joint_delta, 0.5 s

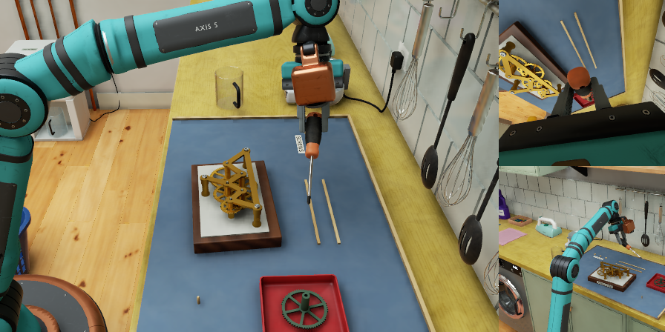R joints -11 16 65 -21 98 109, 809 59 200, 5 -35 -94, 98 -18 12, 32. Camera 654 -713 694, 3 79 -61, 100 -4 1

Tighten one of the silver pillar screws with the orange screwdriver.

R662347621856294644468
